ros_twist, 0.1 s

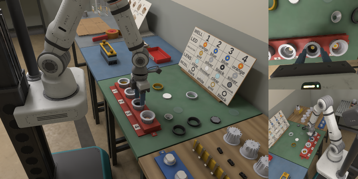R 416 -94 79, 0 0 -100, 19 -98 0, 49. Base. Camera 208 -900 727, 18 80 -58, 98 -22 1

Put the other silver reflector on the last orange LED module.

twist: {linear: {x: 0.133, y: -0.085, z: 0.034}, angular: {x: 0.00, y: 0.00, z: 0.00}}
gripper: {position: 0.050}
cmd_vel: {linear: {x: 0.000, y: 0.000}, angular: {z: 0.00}}
